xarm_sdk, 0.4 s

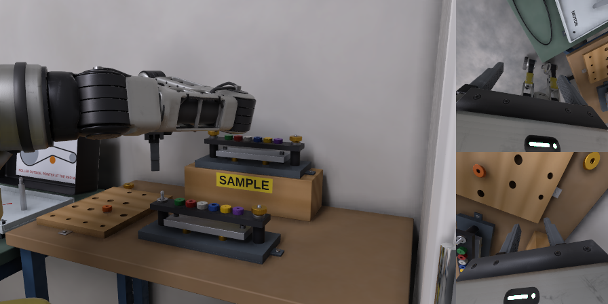R 440 -373 93, -1 0 -100, 98 -18 -1, 48. L 367 168 244, 0 0 -100, 0 -100 0, 110. Base. Camera -610 -180 347, 92 -35 -21, -35 -94 0
right.set_servo_cartesian([440.0, -372.7, 92.6, -179.6, -0.1, 79.6])
right.set_gripper_position(369)
left.set_servo_cartesian([367.4, 168.0, 244.2, 179.9, -0.1, 0.1])
left.set_gripper_position(850)
base.move(0.0, 0.0, 0.0)

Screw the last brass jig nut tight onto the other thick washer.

right.set_servo_cartesian([518.3, -348.7, 64.8, -180.4, 0.0, 127.4])
left.set_servo_cartesian([367.3, 168.1, 244.1, 179.9, 0.0, 0.1])
